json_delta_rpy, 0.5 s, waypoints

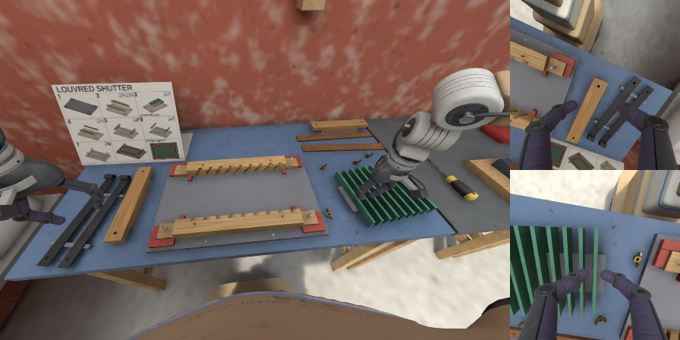R 336 -376 88, 0 0 -100, -11 99 0, 17, tips 0 -18 146, 0 16 146. L 308 360 188, 0 0 -100, -43 90 0, 53, tips 0 35 146, 0 -35 146. Base. Camera 97 -8 530, 65 -7 -76, -10 -99 0

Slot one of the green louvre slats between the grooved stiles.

{"right": {"position": {"x": 0.7, "y": 0.4, "z": -32.4}, "index": {"index_x": 0.0, "index_y": 0.4, "index_z": 0.1}}, "left": {"position": {"x": -0.1, "y": 0.0, "z": -0.1}, "grip": 0.43, "thumb": {"thumb_x": 0.0, "thumb_y": 0.0, "thumb_z": 0.1}, "index": {"index_x": 0.0, "index_y": -1.0, "index_z": 0.0}}, "base": {"forward": -0.1, "left": 0.1, "turn_left": 0.0}}
